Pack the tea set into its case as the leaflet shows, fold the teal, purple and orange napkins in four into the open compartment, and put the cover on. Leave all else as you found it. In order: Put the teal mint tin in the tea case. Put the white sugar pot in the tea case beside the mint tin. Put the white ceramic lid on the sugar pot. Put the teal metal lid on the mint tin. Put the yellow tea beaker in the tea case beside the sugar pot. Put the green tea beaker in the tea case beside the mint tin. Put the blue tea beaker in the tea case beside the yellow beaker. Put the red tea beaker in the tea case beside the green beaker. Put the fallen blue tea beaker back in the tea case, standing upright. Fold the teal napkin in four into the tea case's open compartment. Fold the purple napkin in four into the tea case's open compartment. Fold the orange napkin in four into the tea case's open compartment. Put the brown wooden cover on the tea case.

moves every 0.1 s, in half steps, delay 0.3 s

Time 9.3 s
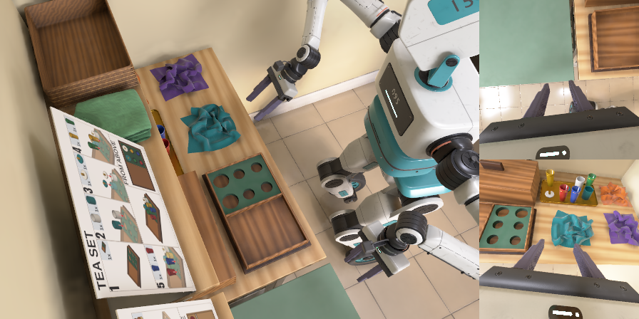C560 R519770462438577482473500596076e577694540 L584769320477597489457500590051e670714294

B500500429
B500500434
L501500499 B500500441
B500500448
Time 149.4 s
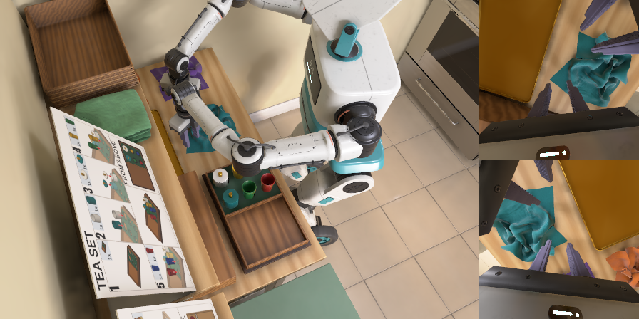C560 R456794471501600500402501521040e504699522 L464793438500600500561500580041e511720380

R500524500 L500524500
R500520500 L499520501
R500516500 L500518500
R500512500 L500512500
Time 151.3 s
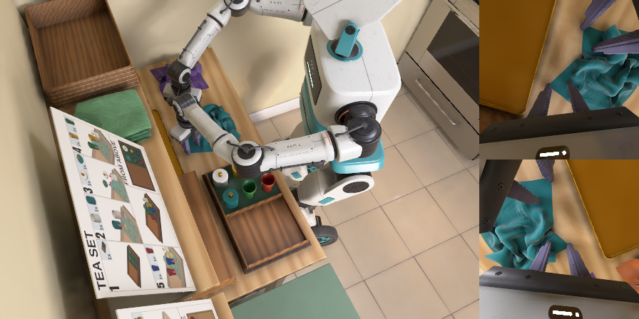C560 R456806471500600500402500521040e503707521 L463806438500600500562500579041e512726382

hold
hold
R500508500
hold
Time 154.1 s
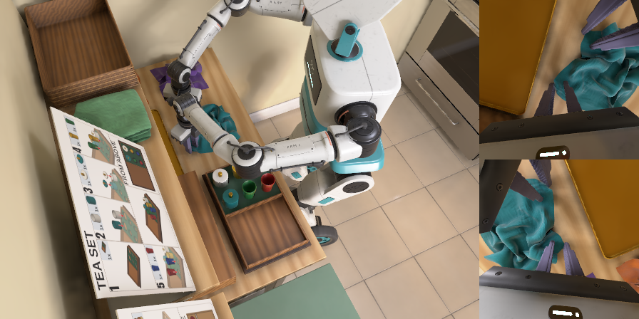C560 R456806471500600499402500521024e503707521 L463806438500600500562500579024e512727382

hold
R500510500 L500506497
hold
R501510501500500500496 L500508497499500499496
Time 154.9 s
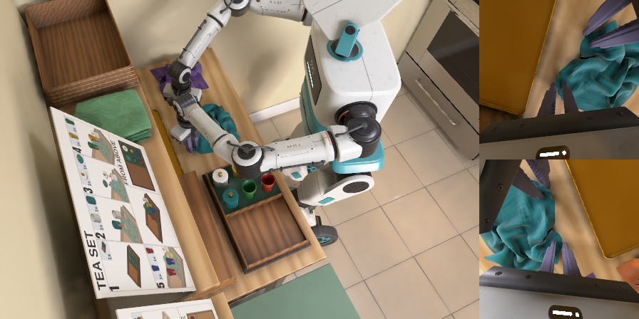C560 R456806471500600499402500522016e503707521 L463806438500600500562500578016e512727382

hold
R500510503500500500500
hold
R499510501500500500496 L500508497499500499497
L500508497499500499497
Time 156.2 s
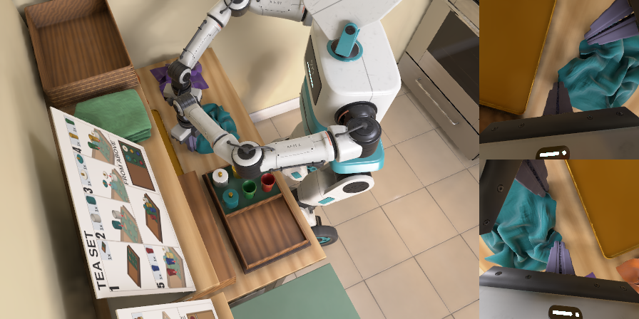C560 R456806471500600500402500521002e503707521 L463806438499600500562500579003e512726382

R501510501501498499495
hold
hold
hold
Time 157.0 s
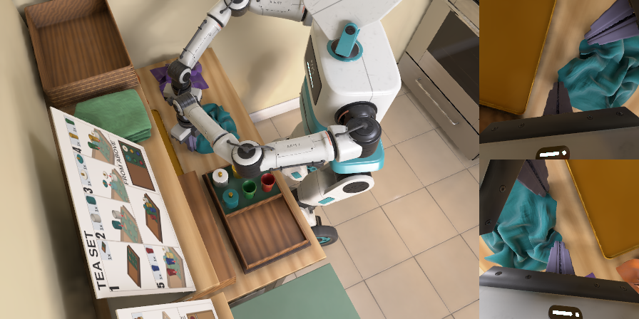C560 R456806471500600500402500521002e503707521 L463806438500600500562501579003e512726382

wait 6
R501508501 L500504497
R500502503 L500500497
R500496503 L501492499
R499488501 L501484499
R499476501 L503476497
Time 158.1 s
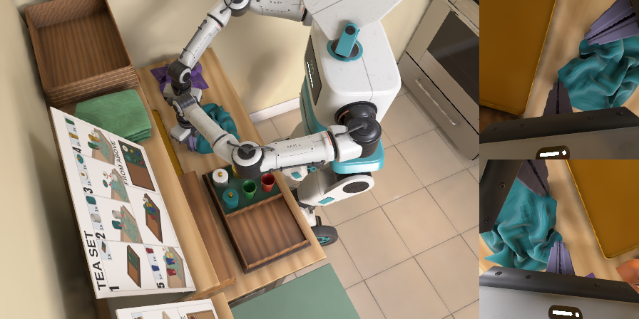C560 R456806471500600500402500521002e503707521 L463806438500600500562500578003e512727382

R497468503499502501500 L503470497500498503500
R494464506496502501500 L504464496501496504500
R491458508493502501500 L507458493504494504500
R493454507492502500500 L509452492506492506500
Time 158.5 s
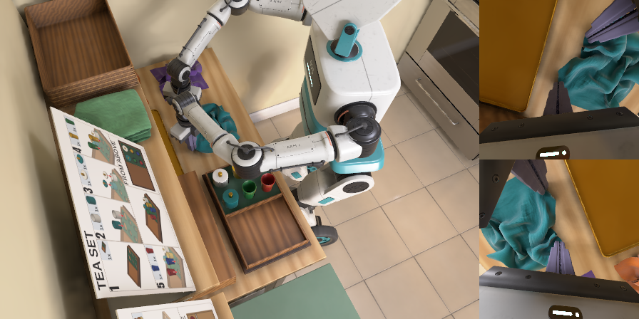C560 R456803472500600500402500521001e503705522 L463803437500600500562500579003e511725380

R490450507490504501500e510474527 L510450490504490507500
R490450507489504503500e510472527 L509450492506488509500
R489448508490504504500 L510450493506488509500
R489448508490504501500 L511448492506488509500
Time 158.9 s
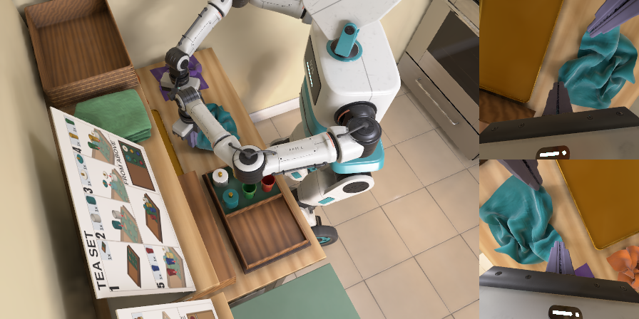C560 R455794473499600495403500522001e504701527 L465794436496600503558500581003e512721374

R489448508490504501500 L511448492506490509500
R489448508489504503500 L509448492506490509500
R491448506489504503500 L509448492506490509500
R491448506490504501500 L506446492506492509500
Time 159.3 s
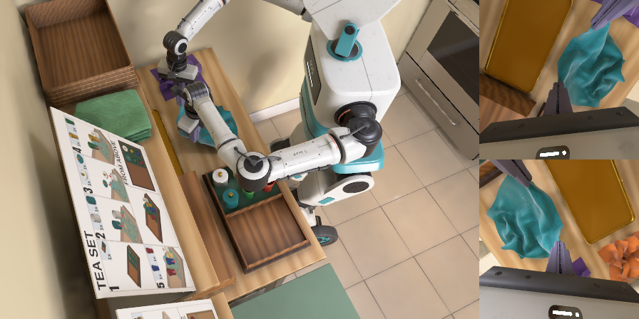C560 R452783475497599488403500525001e507696533 L467782434488599506551501586003e514715366

R493446504491504503500e515476519 L504448493504494507500
R493446504490504504500 L501448496504494507500
R496446504490504504500 L500446497504494510500
R497446503489504503500 L499444496504496510500
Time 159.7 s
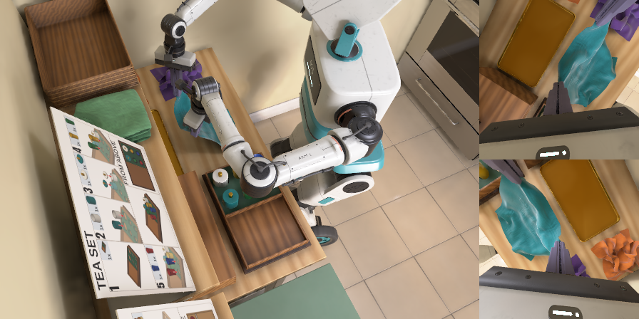C560 R450771476495598480404500528001e509693539 L469771432481598509545501589003e517711360

R496444501489504503500 L500444494504496510500
R497446503491504503500 L500446494504496510500
R497446503491504503500e515478513 L500446497506496509500
R496446501489504503500 L500446497506496509500
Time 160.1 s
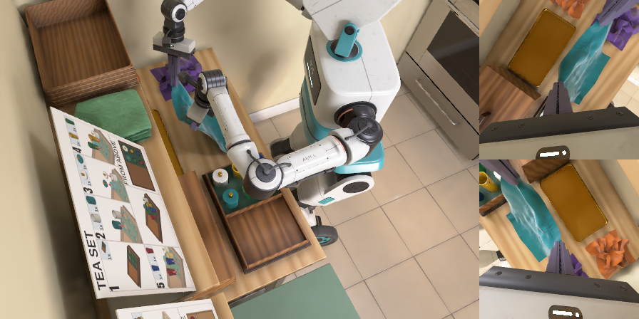C560 R449759477491596472405500531001e512689544 L469759432473596511541501591002e519706357

R494448503490504504500 L500450497503496509500
R497456503491504503500 L499456496503496509500
R499464501493504501500 L500464497503496506500
R499476501496502501500 L500474497501498504500
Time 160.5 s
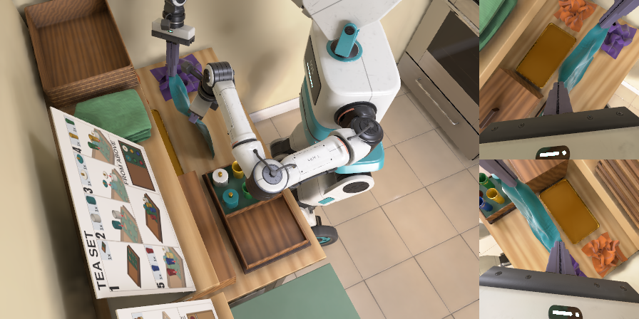C560 R448747477488593466406500534001e515685547 L469747431466593514538500592002e521701354

R500486500 L500486500
R500494500 L500494500
hold
L500500500501500501500
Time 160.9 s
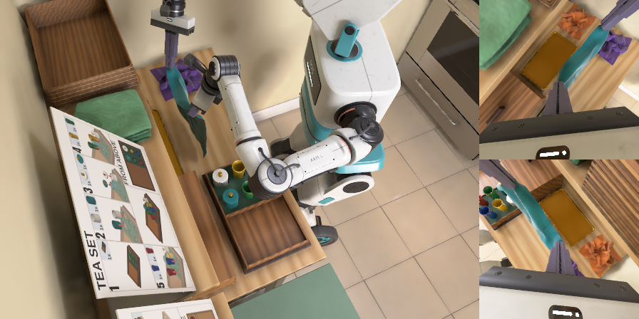C560 R448739478485591461407500536001e517684549 L469739430462591515536500593002e522698353

hold
hold
hold
hold
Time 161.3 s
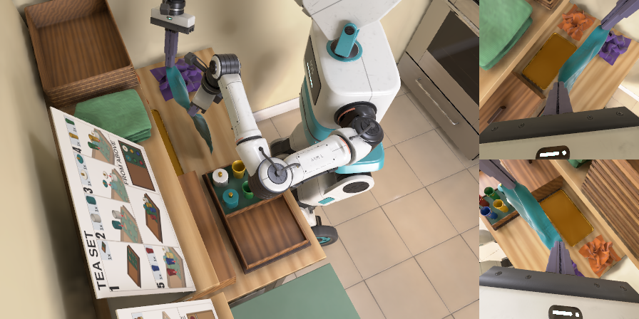C560 R448738478485591461407500536001e517684549 L469738430461591515536500593002e522698353

hold
hold
hold
hold
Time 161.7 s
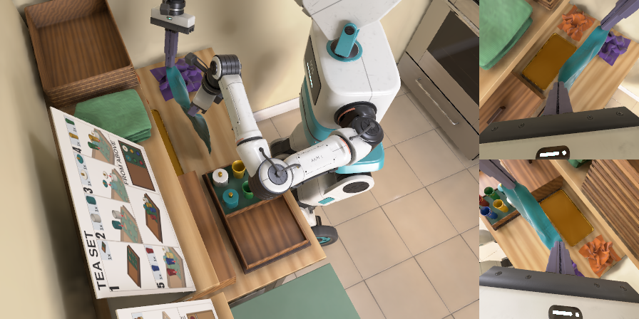C560 R448738478485591461407500536001e517684549 L469738430461591515536500593002e523698353

hold
hold
hold
hold
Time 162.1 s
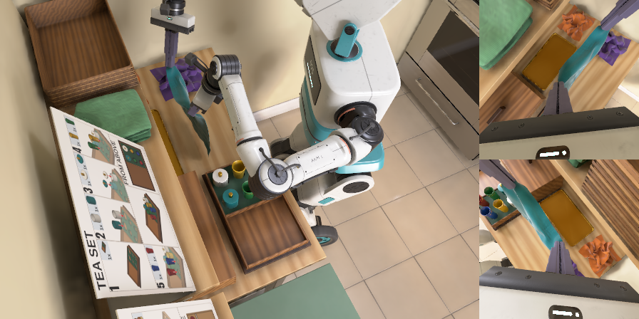C560 R448738478485591461407500536001e517684549 L469738430461591515536500593002e523698353

hold
hold
hold
hold
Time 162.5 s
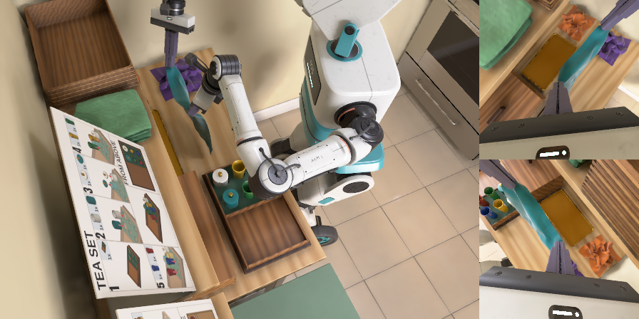C560 R448738478485591461407500536001e517684549 L469738430461591515536500593002e523698353

hold
hold
hold
hold
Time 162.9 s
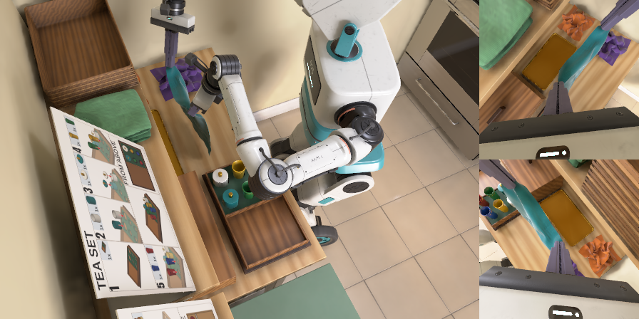C560 R448738478485591461407500536001e517684549 L469738430461591515536500593002e523698353

hold
hold
hold
hold
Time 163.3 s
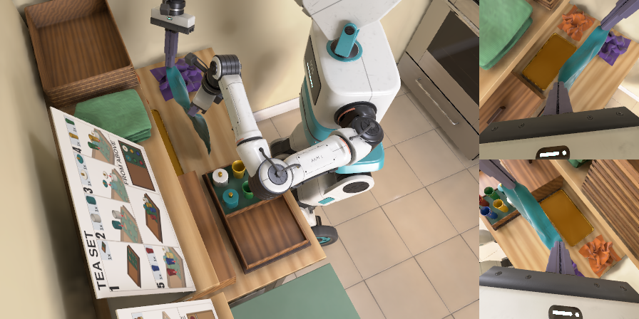C560 R448738478485591461407500536001e517684549 L469738430461591515536500593002e523698353

hold
R497500500 L497500500
R494500497 L493502499
R490502496 L489502497
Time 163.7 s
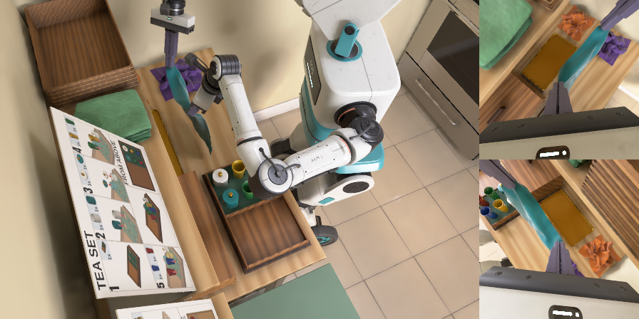C560 R448738478485591461407500536001e517684549 L469738430461591515536500593002e523698353

R486504494499500501500 L484504496
R480504494 L480504494
R477504494 L477506494
R480508494 L480508497
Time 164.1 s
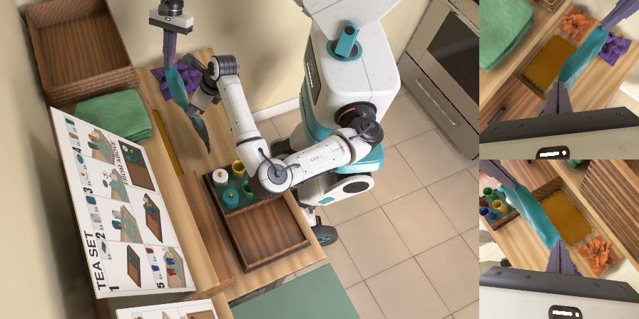C560 R446738477485591461407500536001e517684548 L467738429461591515536500593002e522698353

R487512496 L484512498
R494512500 L496514501499500499500
R503514503e501498504 L504516504
R515520507503500500500 L514520509
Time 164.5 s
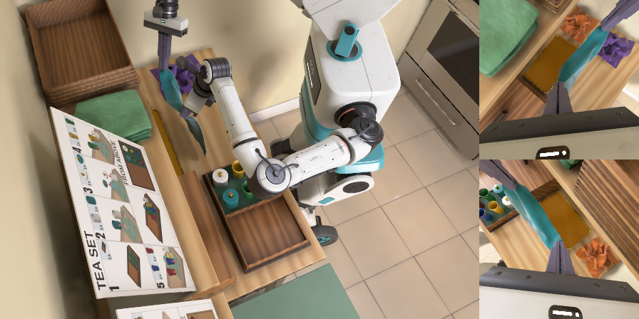C560 R442740476485591461407500536001e514686545 L463740428461591515536500593002e522699354

R524522510 L523522512500500497500
R527524513501502499500 L528524512
R528524514503500497500 L530526513499500496500
R530524513504500499500 L530526513
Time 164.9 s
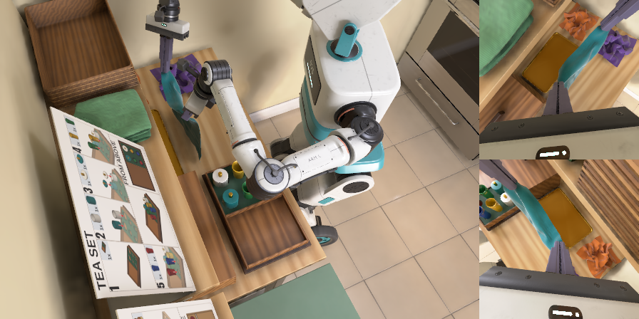C560 R444744477485591462407500536001e515686546 L464744430462591515536500593002e521700354

R530524513504500499500 L530524513499500496500
R530524513 L530524513
R530524513503500497500 L530524513499500496500
R530526513e514496517 L530524513
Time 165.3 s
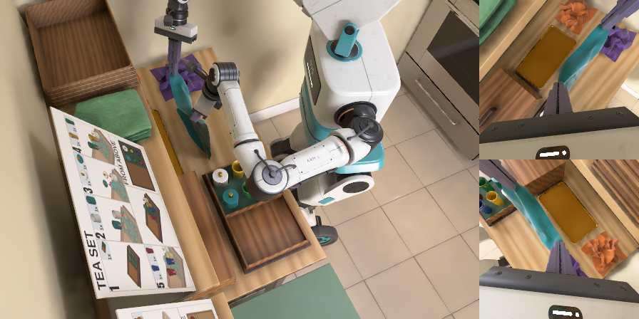C560 R450749479485592464407499536001e517687551 L471749433464592514536500593002e521702354

R530526513503500497500e515498519 L530524513499500496500
R530524513e514504520 L528524514
R530524513501500499500 L528524514
R530524513504500499500 L530524513500500497500
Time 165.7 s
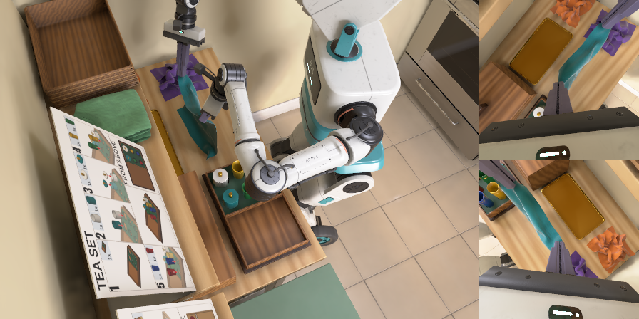C560 R456755482487593465407500536001e520687556 L477754435466593513536500593002e520704355

R530524513 L530526513499500496500
R528526512504500499500 L528526512497500494500
R528526514506500497500 L530526513497500494500
R530524513506500497500 L530524513497500494500
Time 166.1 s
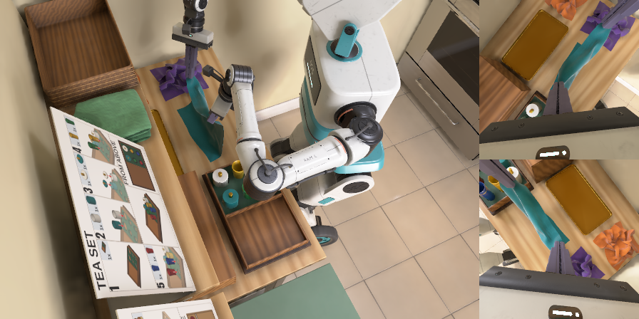C560 R463760485487594468407500536001e523688560 L483760438468594513536500593002e519706356

R530526513506500497500 L530526513499500496500
R530526513506500497500 L530526513499500493500
R528526512506500497500e507498507 L528526512499500493500
R527526513506500497500e507496507 L527526513497500494500
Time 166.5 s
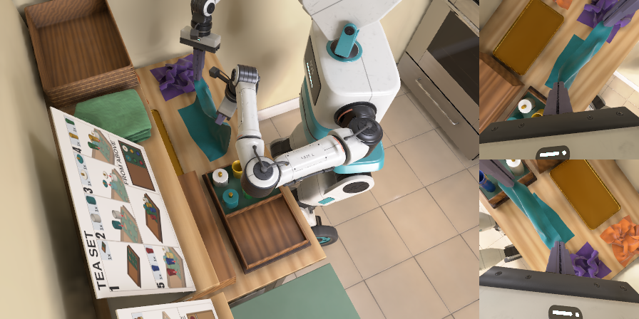C560 R469765488488595471407500536001e525689563 L490765441471595511536500593002e517708359

R530526513506500497500 L528526514497500494500
R530526513506500497500 L530526513497500494500
R530526513506500497500 L530526513497500494500
R530524513506500497500 L530524513499500493500
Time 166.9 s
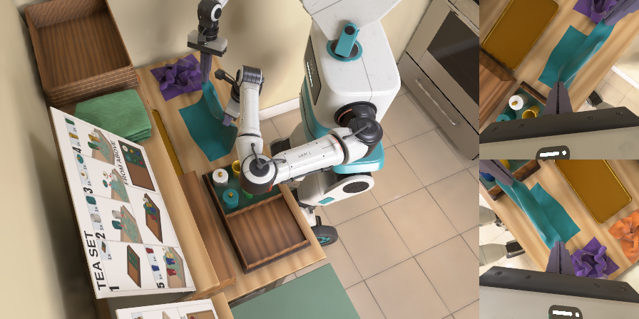C560 R475771491490596475407500536001e527689565 L496771444475597509536500593002e516710362

R528526514506500497500 L528524512499500493500
R527524513506500497500 L527524510
R525522509506500497500 L525522512499500496500
R520518509504500499500e503510506 L521518510499500496500
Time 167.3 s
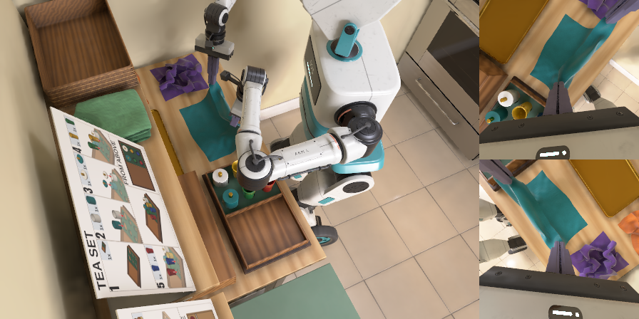C560 R482777494492597479407500536001e528690567 L502777447480598508536500593002e514712366

R515514507504500499500e501516507 L515514507499500496500
R511508506 L510510504
R507504501 L506506503
hold
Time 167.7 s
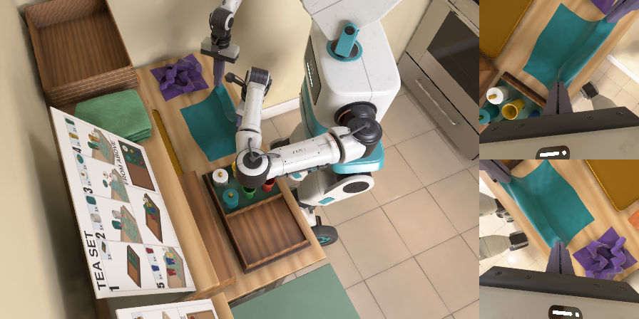C560 R487781496493598482407500536001e529692568 L507781449483598507536500593002e513715369

R500502500
hold
hold
R499502499 L499500499
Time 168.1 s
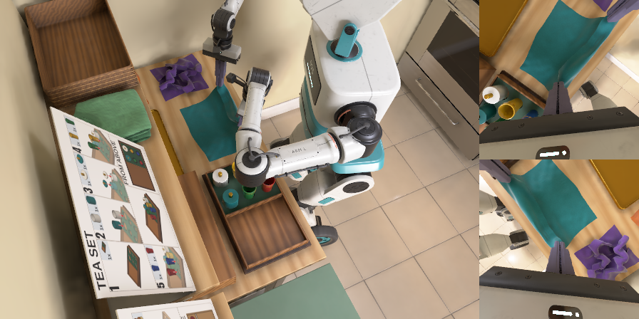C560 R488782496493598483407500536001e529693569 L508782450484598506536500593002e513716370

R494504497 L494502497
R490504493 L492506494499500499500
R486506489501500499500 L489508491
R480508486 L485508487500500497500
R476510481504500499500 L480510486499500496500
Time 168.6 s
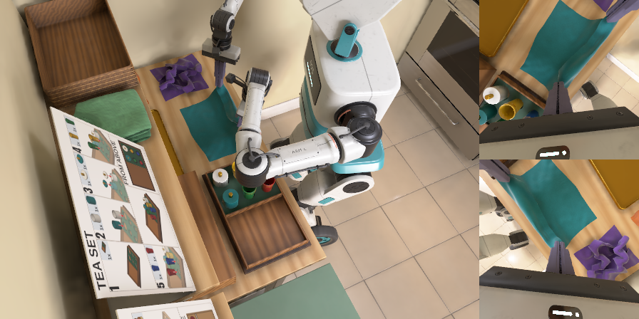C560 R487783496493598483407500536001e529694569 L508782449484598506536500593002e513716370

R475510480 L480512486499500496500
R475512480504500499500 L479512484499498496500
R473512481504500499500 L480510483
R473512481504500499500 L480512483497500497500
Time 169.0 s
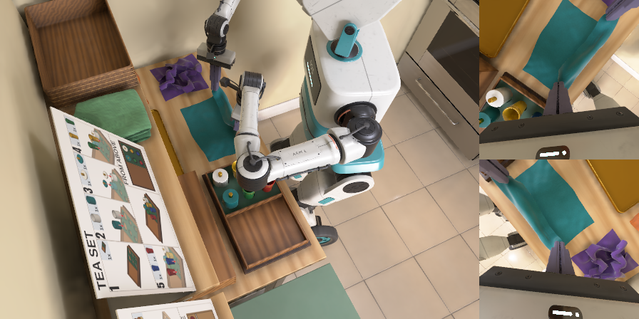C560 R483785492495599486407500536001e524694564 L504785447487599505537500593002e514717368

R475512483503500500500 L480512486497500497500
R475514483503500500500 L478514486499500496500
R473514484506500500500 L478516486499500496500
R475516486 L476516487
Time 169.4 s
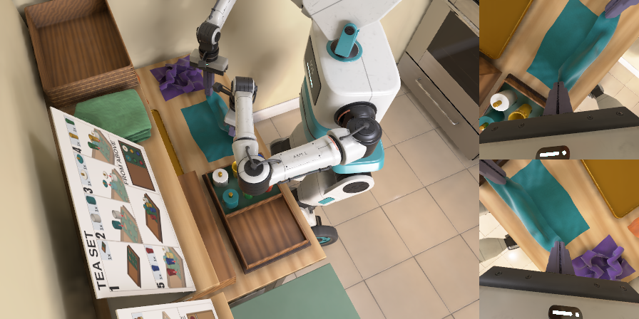C560 R477787488496599488407500536001e518695557 L500787443489599504536500593002e515718366

R475518488504500499500e481506466 L475518488499500496500
R475520488504500499500e482506467 L475520488499500496500
R475520488504500499500e482512467 L475520488499500496500
R475520488504500499500e483514469 L476520490
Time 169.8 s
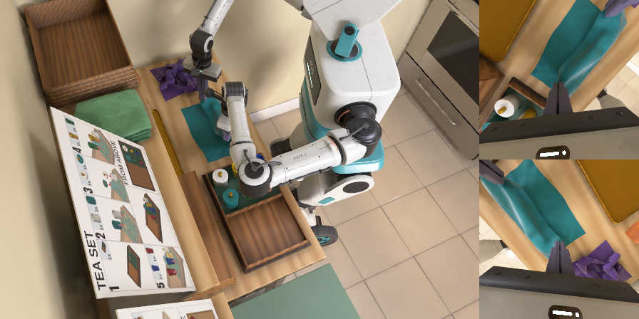C560 R472791485497600492407500536001e513696550 L495791440492600503536500593002e515719365

R476520490 L477520491497500497500
R479520490503502500500 L477520491497500497500
R482522493504502499500 L480520491499500496500
R483522491504500499500 L483520491
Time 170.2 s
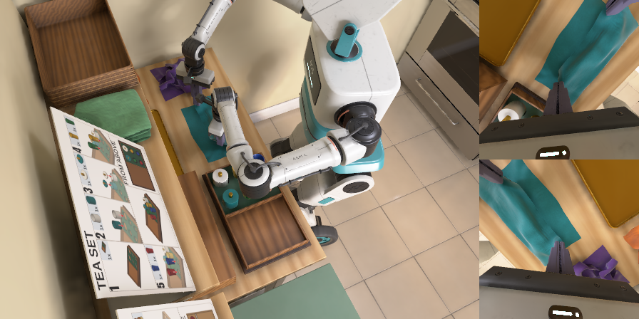C560 R466795482498600495407500536001e509699542 L489795438495600502536500593002e515721365

R485520493503500500500 L486522494500500497500
R487518496503500500500 L487520496499500499500
R489518497 L490518496499500499500
R492518497501500501500 L493518496499500499500
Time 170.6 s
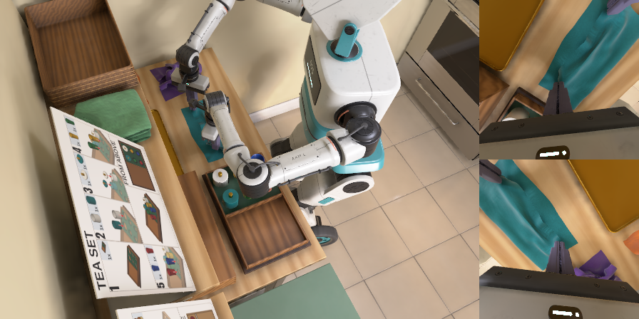C560 R462800480500600498407501536001e506703536 L485800436498600501536500593002e515723366

R494514497501500501500 L496514499
R499510499 L496508499
R500506500 L499506499
R500504500 L500504500
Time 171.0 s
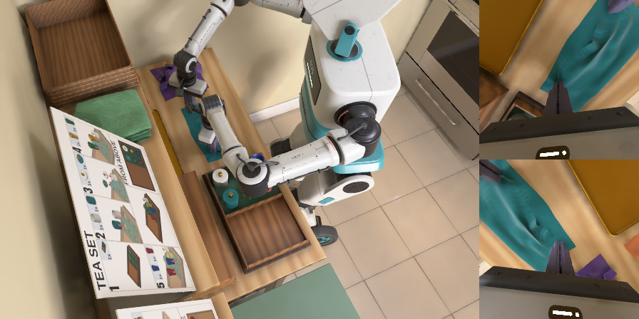C560 R460804480499600499407500536001e505706533 L483804435500600500536500593002e515725367

hold
hold
hold
R500500500500500500513 L500500500501500499512
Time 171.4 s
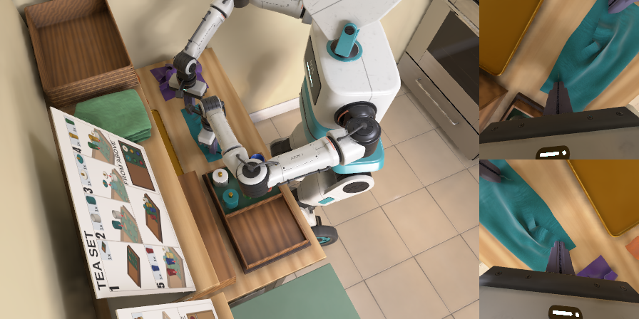C560 R460805480499600499407500536001e505707532 L483805435500600500536501593002e515726368

hold
hold
hold
hold
hold
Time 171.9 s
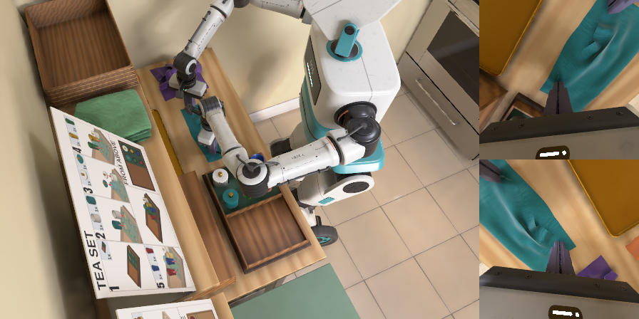C560 R460805480499600499407500536009e505707532 L483805435500600500536500593002e515726368

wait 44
R500500500500500500514 L500500500500500500514
hold
hold
hold
hold
hold
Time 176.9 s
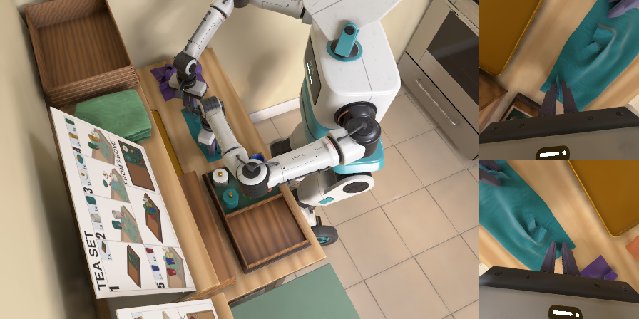C560 R460805480499600499407500536014e505707532 L483805435500600500536500593020e515726368

R500500500500500500516 L500500500500500500516
hold
hold
hold
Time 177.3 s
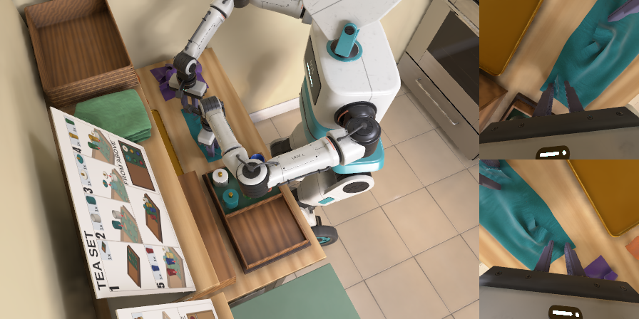C560 R460805480499600499407500536038e505707532 L483805435500600500536500593038e515726368

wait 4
R500498500 L500498500
R500494500 L500494500
R500486500501500499500 L500486500
R500480500 L500480500
R500476500 L500476500
R501472501e503480503 L500472500497498500500
